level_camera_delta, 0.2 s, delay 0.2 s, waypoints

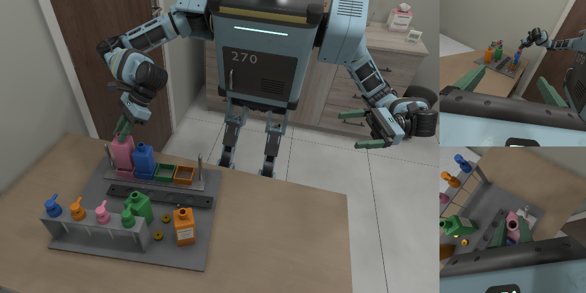R -293 579 658, -52 78 -36, -58 0 82, 23. L 389 509 622, -99 7 -9, -9 -8 99, 110. Base. Camera 1560, 2 69 73, 100 -3 0

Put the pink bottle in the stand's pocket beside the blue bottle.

R496506499499500500490 L500500500500500500500 B500500500
